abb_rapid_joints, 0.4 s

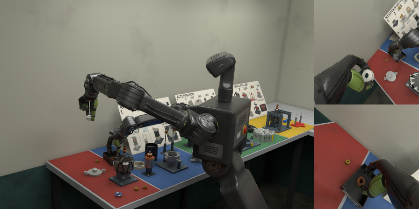R joints 73 8 -86 65 -144 76 -99, 625 -29 49, 1 -1 -100, 96 -29 1, 38, tips 15 21 124, 24 74 126, 6 73 125, -10 42 57, -22 41 51. L joints -55 141 59 76 123 -53 -9, 599 209 321, -1 0 -100, -81 59 1, 33, tips 15 -22 124, 24 -69 125, 7 -71 125, -10 -43 56, -22 -42 51. Torso joints 440. Base. Camera -454 1569 854, 45 -86 -26, -88 -47 6
T_ROB_R: MoveAbsJ [72.5,8.5,-86.3,65.4,-143.6,75.6,-99.3], vmax, fine, tool0;
T_ROB_R: g_MoveTo 37.7;
T_ROB_R: Set_thumb [15.1,20.7,124.0];
T_ROB_R: Set_index [24.5,73.6,125.5];
T_ROB_R: Set_middle [5.9,73.2,125.2];
T_ROB_R: Set_ring [-10.1,42.4,56.9];
T_ROB_R: Set_little [-22.3,40.9,51.2];
T_ROB_L: MoveAbsJ [-55.3,140.6,58.5,75.9,122.5,-53.1,-8.8], vmax, fine, tool0;
T_ROB_L: g_MoveTo 32.6;
T_ROB_L: Set_thumb [15.0,-22.2,124.4];
T_ROB_L: Set_index [23.5,-68.7,125.1];
T_ROB_L: Set_middle [7.2,-71.0,125.1];
T_ROB_L: Set_ring [-10.3,-42.7,55.6];
T_ROB_L: Set_little [-22.0,-42.0,50.8];
Set_torso [440.3];
Set_base [0.0,0.0,0.0];

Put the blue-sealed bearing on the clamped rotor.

T_ROB_R: MoveAbsJ [78.1,4.2,-85.0,65.7,-138.0,75.1,-109.1], vmax, fine, tool0;
T_ROB_R: g_MoveTo 45.5;
T_ROB_R: Set_thumb [15.2,16.5,124.0];
T_ROB_R: Set_index [23.5,77.0,125.5];
T_ROB_R: Set_middle [5.9,77.0,125.2];
T_ROB_R: Set_ring [-10.0,40.5,64.7];
T_ROB_R: Set_little [-21.1,39.3,58.3];
T_ROB_L: MoveAbsJ [-55.4,140.5,58.5,75.9,122.5,-53.1,-8.9], vmax, fine, tool0;
T_ROB_L: g_MoveTo 17.5;
T_ROB_L: Set_thumb [19.0,-55.2,112.4];
T_ROB_L: Set_index [21.5,-53.0,120.3];
T_ROB_L: Set_middle [6.3,-54.7,119.0];
T_ROB_L: Set_ring [-10.5,-43.0,55.3];
T_ROB_L: Set_little [-21.6,-42.0,50.8];
Set_base [-0.2,0.0,0.0];
